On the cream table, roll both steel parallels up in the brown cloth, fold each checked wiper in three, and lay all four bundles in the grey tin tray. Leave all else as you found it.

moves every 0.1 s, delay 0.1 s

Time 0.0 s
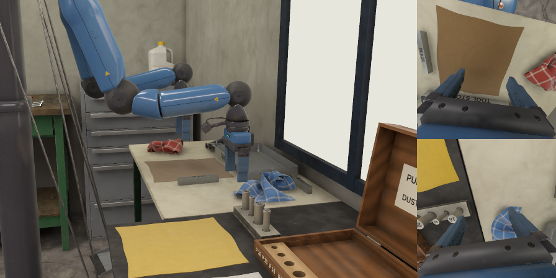C513 R519601560500600500474500596094e439545563 L477595662500600500474500596094e398549667

hold
R502497502500498499500 L499497501500500499500
R505494504500495498500 L498494503501500498500
R507491506500492497500 L498491505501500496500
R509488508500490497500 L497489506501500495500
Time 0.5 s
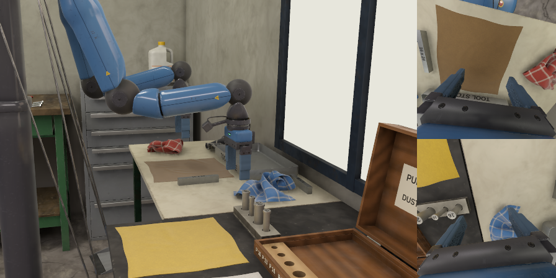C513 R521599561502600500469501595094e439545563 L477593662502600501474500596094e397549667

R511486510500489496500 L496488507502500495500
R512485511500488496500 L496486508502500495500
R513485512500487496500 L496485508502500494500
R514484512500486495500 L496484508502500494500
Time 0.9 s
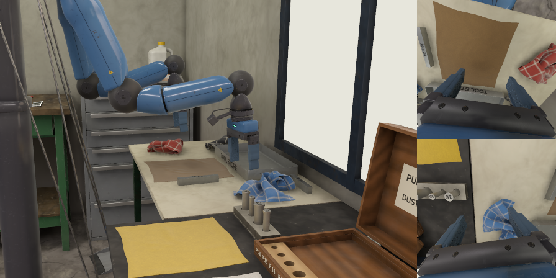C513 R525594565507600500455503589094e441544564 L475588665510599502474500597094e392550668

R515483513500485494500 L496484508502500494500
R515483513500485495500 L496484508502500493500
R515483513500486495500 L497485508502500494500
R515484514500486495500 L498485508502500495500
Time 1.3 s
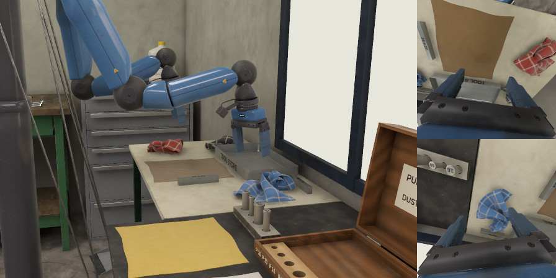C513 R533585571515599503434508575094e445542566 L474580669521598505474500597094e387550668

R516486514500486496500 L498486507502500495500
R516487513499487497500 L498488507502500495500
R517487514498486498500 L499488507502500495500
R518487516497485498500 L500487506501500496500
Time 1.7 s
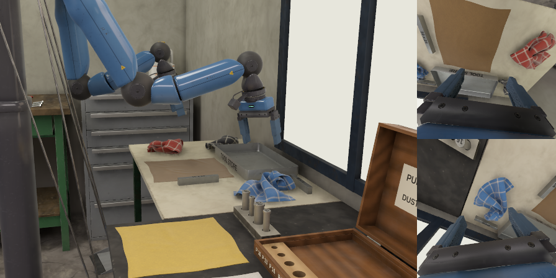C513 R540579577520598505420513559094e450540567 L473574673529595508474500597094e383550668

R520486517497485498500 L499487506501500496500
R521486518497485499500 L499487507502500496500
R522486518497484499500 L499487507502500496500
R523486518497484498500 L499487506501500496500
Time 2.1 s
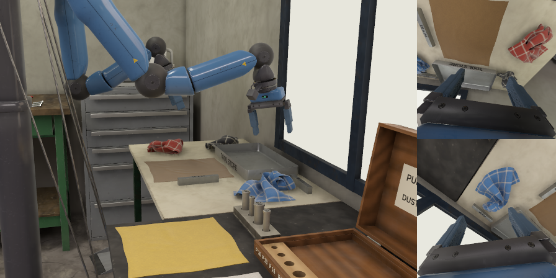C513 R550573585520598505409517537094e459534571 L473568676535593510474500597094e382551668

R524487519496484498500 L499487506501500496500
R523487519496484499500 L499487506501500496500
R523487518497485499500 L499488505501500496500
R522488517497486498500 L499489505501500496500
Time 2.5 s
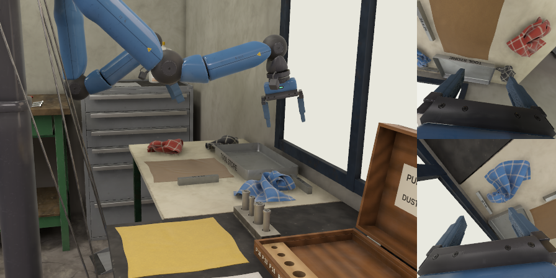C513 R561567593521598505403520512094e470525575 L473562678541591511474500597094e380551668

R521488516497487498500 L499490505501500497500
R520489516498487499500 L499490505501500497500
R518490515498488499500 L499491504501500497500
R515491513498490499500 L499492503501500498500
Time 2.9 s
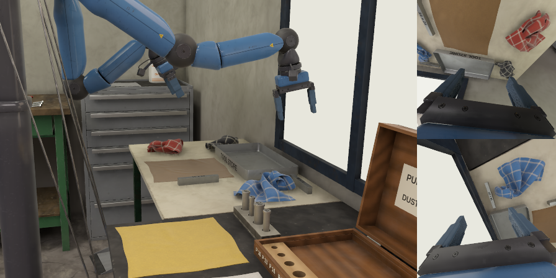C513 R570563600521598505403522491094e479513579 L472558681546588512474500597094e379551668

R513492510498492499500 L500493503501500498500
R511494508499493499500 L500494503501500498500
R507496505499495499500
L500498500
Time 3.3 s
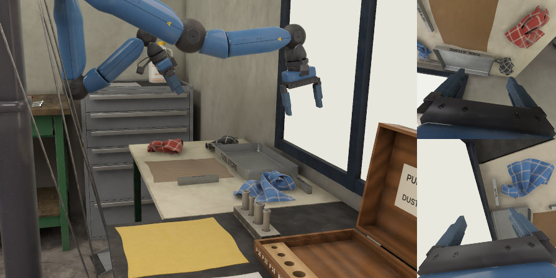C513 R576560603521598505405522479094e485503582 L472555682548587513474500597094e379551668

hold
hold
R500500500500500500460
R500501500500500500460
R500502500501500500460
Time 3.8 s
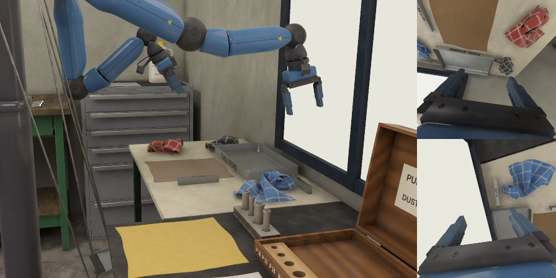C513 R576560604522597505405522478094e486502583 L472555682548587513474500597094e379551668

R499504499
R499504499500500500460 L499500500
R500503499500500500460
R500503500500500500469
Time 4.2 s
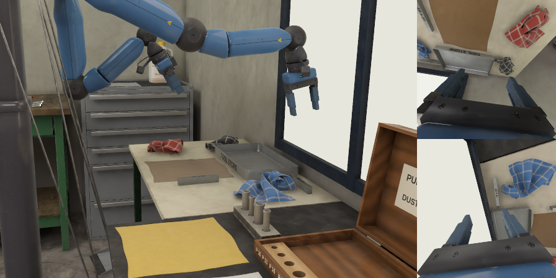C513 R576561604522597506405522478067e485502582 L472555682548587513474500597094e379551668

hold
hold
hold
hold
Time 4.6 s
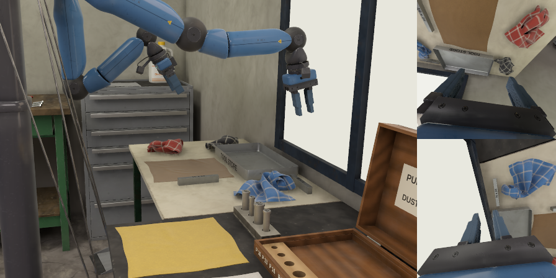C513 R576562604522597505405522478029e486502582 L472555682548587513474500597094e379551668

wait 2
R500501500 L500501500
R500504500e499507500 L500505500e500505500
R500509500e499513500 L500510500e500511500
R499515500e499517500 L500514500e500516500
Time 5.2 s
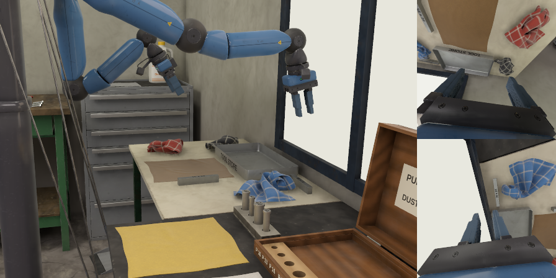C513 R576564604522597506405523478029e485503582 L472557682548587513474500597094e379551668

R500519500e500519500 L500518500e499518500
R500524500e500520500 L500523500e497520500
R500525500e500520500 L500525500e496520499
R500522500e500520500 L500522500e498520500
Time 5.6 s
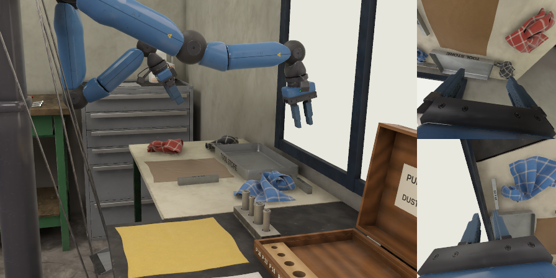C513 R576573604522597506405522478029e485511582 L472566682548587513474500597094e378559668

R500519500e500521500 L500519500e500520500
R500519500e500521500 L500519500e500520500
R500520500e500521500 L500520500e499520500
R500520500e500521500 L499521500e499520500
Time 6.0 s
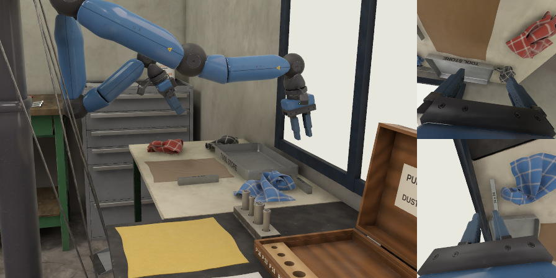C513 R576582604522597506405523478029e485520582 L472575682548587513474500597094e378568668

R500520500e500521500 L499520500e499520500
R500519500e499521500 L500519500e500520500
R500519500e499521500 L500519500e500520500
R499520500e499521500 L500520500e500520500
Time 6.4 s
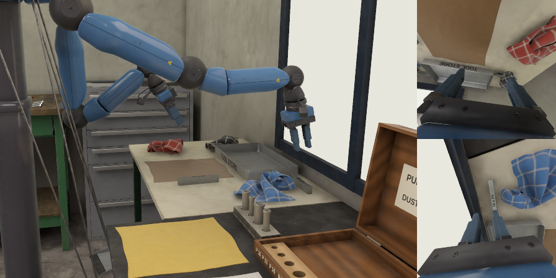C513 R576591604522597506405523478029e485529582 L472584682548587513474500597094e378578668

R500520500e500521500 L500520500e499520500
R500520500e500521500 L500519500e500520500
R500519500e500521500 L500519500e500520500
R500519500e500521500 L500519500e500520500
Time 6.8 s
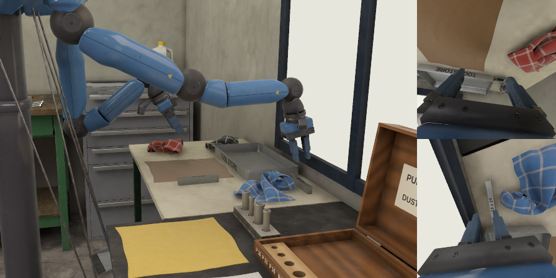C513 R576600604522597506405523478029e485538582 L472593682548587513474500597094e378587668

R500520500e500521500 L500520499e500520500
R500520500e500521500 L500519499e500520500
R500519500e500521500 L500519500e500520500
R500517500e499522500 L499517500e501520500
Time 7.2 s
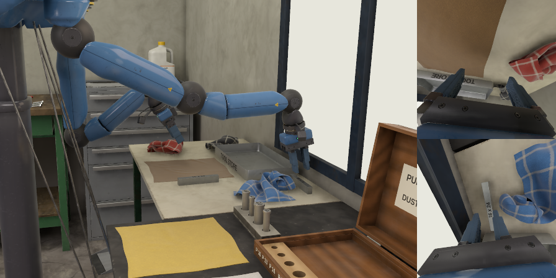C513 R576610604522597506405523478029e485547582 L472603682548587513474500597094e378596668

R500512500e499521500 L499513500e503519500
R500507500e499513500 L500508500e503512500
hold
hold
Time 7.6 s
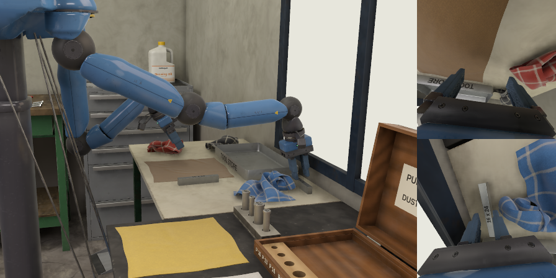C513 R576615604522597506405523478029e485556582 L472608682548587513474500597094e379604668

hold
hold
hold
R500501500
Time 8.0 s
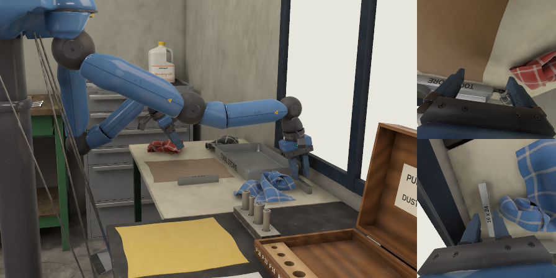C513 R576615604522597506405523478029e485555582 L472608682548587513474500597094e379604668

R500503499
R500505499
R500505500
R500505500
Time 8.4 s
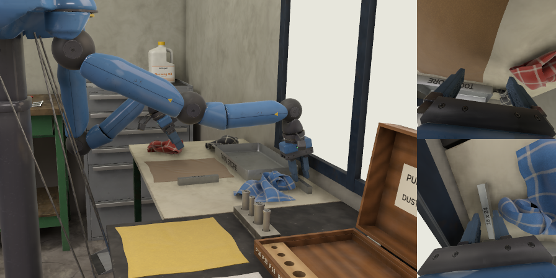C513 R576617603522597505405522478029e486555582 L472608682548587513474500597094e379604668

R500505500500501500500
R500505500
R500505500
R500506500
